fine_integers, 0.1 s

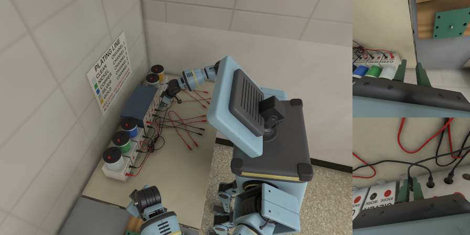R 620 -405 51, 43 1 -90, 0 100 1, 11. L 496 302 221, 40 -14 -90, 34 94 0, 26. Base. Camera 265 535 1109, 17 -62 -77, -96 -27 1
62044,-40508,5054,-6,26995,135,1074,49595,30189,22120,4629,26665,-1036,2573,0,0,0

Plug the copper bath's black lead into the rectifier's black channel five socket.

62642,-40506,5054,-13,26978,116,0,49591,30178,22129,4631,26661,-1039,2573,-1,-1,-1
